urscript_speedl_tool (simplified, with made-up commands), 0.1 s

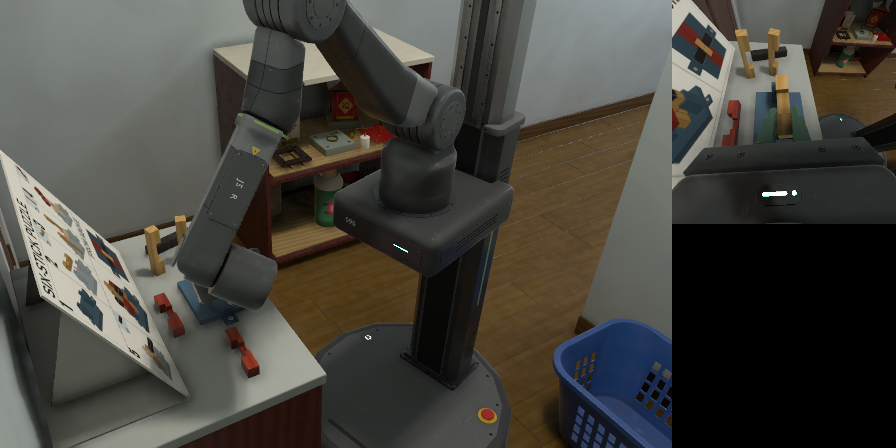R -183 662 832, -33 57 75, 85 -16 49, 19. Camera 738, 2 55 83, 100 -3 0

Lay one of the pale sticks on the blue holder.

speedl(in_tool([0.012, -0.007, 0.029, -0.09, 0.00, -0.11]), a=5)
rq_move(255)
